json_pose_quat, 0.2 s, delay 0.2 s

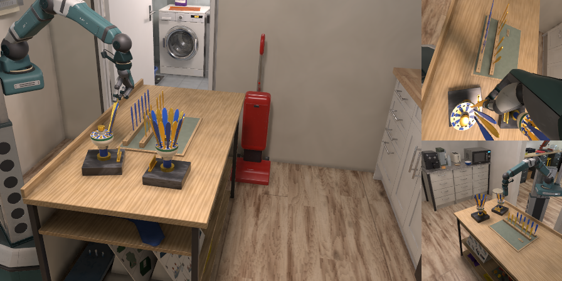R 295 -522 271, -59 -11 -80, 79 13 -60, 0, tips 16 38 125, 17 51 125, 6 45 63. Base. Camera -401 -1989 882, 57 69 -45, 78 -62 3
{"arm": {"position": [0.295, -0.522, 0.271], "rotation": [0.202, -0.611, -0.725, 0.244], "gripper": 0.000, "thumb": [0.016, 0.038, 0.125], "index": [0.017, 0.051, 0.125], "middle": [0.006, 0.045, 0.063]}, "base": [0.000, 0.000, 0.000]}

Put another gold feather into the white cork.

{"arm": {"position": [0.273, -0.533, 0.270], "rotation": [0.207, -0.626, -0.713, 0.239], "thumb": [0.018, 0.049, 0.121], "index": [0.017, 0.047, 0.124]}}
